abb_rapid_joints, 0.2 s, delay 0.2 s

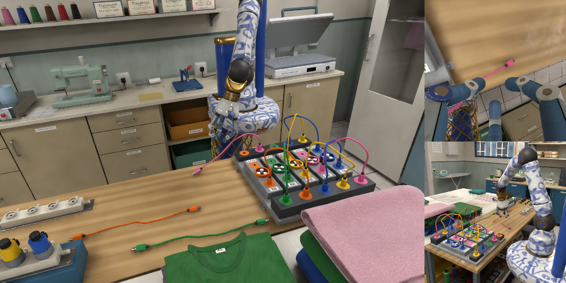R joints 0 17 -27 119 -16 37 120, 420 -237 162, 3 -34 -94, -67 -70 23, 32, tips 0 -24 147, 21 12 146, -21 12 146. Torso joints 585. Base. Camera 1238 -463 612, -85 20 -48, 27 96 -7
MoveAbsJ [-0.4,17.4,-27.0,118.8,-16.3,36.5,119.7], vmax, fine, tool0;
g_MoveTo 32.1;
Set_thumb [0.0,-24.0,146.8];
Set_index [20.8,12.0,146.5];
Set_middle [-20.9,11.9,146.5];
Set_torso [584.6];
Set_base [0.0,0.0,0.0];

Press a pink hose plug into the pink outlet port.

MoveAbsJ [1.7,22.5,-30.0,117.7,-13.7,30.4,126.3], vmax, fine, tool0;
g_MoveTo 32.2;
Set_thumb [0.0,-23.6,146.1];
Set_index [21.1,12.2,146.6];
Set_middle [-21.3,12.0,146.6];
